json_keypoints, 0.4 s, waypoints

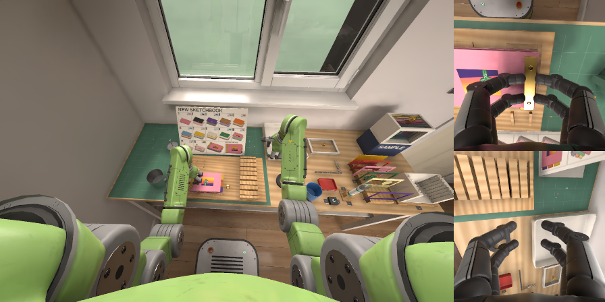R 574 -215 188, 25 4 -97, 97 -1 25, 39, tips 19 -28 147, 18 28 147, -18 28 147, -18 -28 147. L 447 208 55, 0 0 -100, 0 100 0, 12, tips 18 15 130, 18 -13 131, -18 -14 131, -18 15 131. Base. Head 2 55. Camera 106 3 834, 58 2 -82, 4 -100 0
{"right": {"points": [543.3, -220.0, 304.1, 545.1, -214.5, 180.6, 602.6, -215.3, 195.7], "thumb": [18.6, -27.8, 146.7], "index": [18.4, 27.7, 147.0], "middle": [-18.4, 28.0, 146.6], "ring": [-18.4, -28.1, 146.8]}, "left": {"points": [447.5, 208.2, 174.5, 446.9, 224.1, 54.5, 446.9, 191.8, 54.5], "thumb": [18.4, 15.0, 130.5], "index": [18.4, -13.3, 130.8], "middle": [-18.4, -13.7, 130.6], "ring": [-18.4, 14.7, 130.9]}, "base": [0.0, 0.0, 0.000], "head": [0.042, 0.954]}

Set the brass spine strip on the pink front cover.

{"right": {"points": [543.0, -220.0, 304.3, 544.8, -214.5, 180.8, 602.3, -215.3, 195.9], "thumb": [18.6, -27.9, 146.7], "index": [18.4, 27.8, 147.0], "middle": [-18.4, 27.5, 146.8], "ring": [-18.4, -27.6, 147.0]}, "left": {"points": [447.0, 207.9, 169.2, 446.5, 225.1, 49.2, 446.4, 190.2, 49.3], "thumb": [18.4, 17.0, 130.4], "index": [18.4, -14.3, 130.8], "middle": [-18.4, -14.7, 130.6], "ring": [-18.4, 16.7, 131.0]}, "base": [0.1, 0.1, 0.000]}
